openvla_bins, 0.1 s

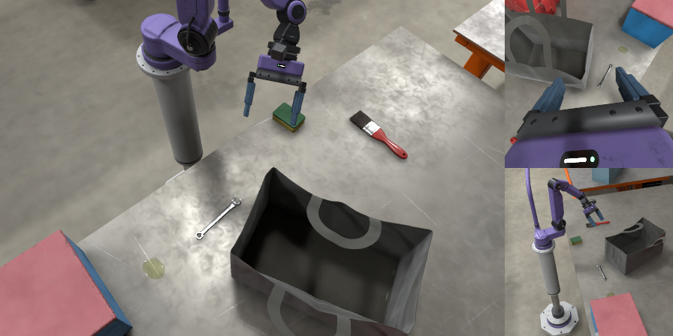R 39 -117 855, -19 95 26, -98 -18 -7, 94. Camera 1045, 2 -50 -86

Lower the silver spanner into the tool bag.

123 137 143 126 134 138 146
